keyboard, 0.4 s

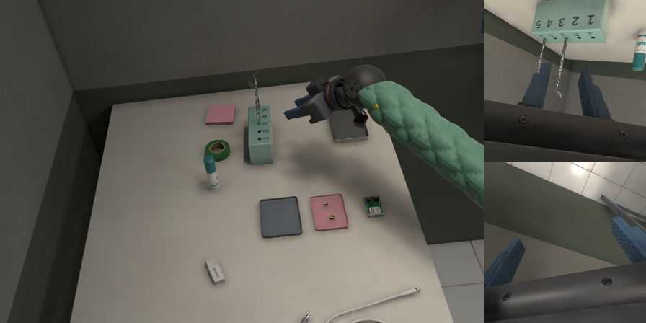R 559 814 1285, 0 100 0, -80 0 -60, 110. L 28 846 1045, -67 57 47, -57 0 -82, 36. Camera 1007, -8 69 72, 99 11 0

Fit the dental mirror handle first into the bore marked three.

esc
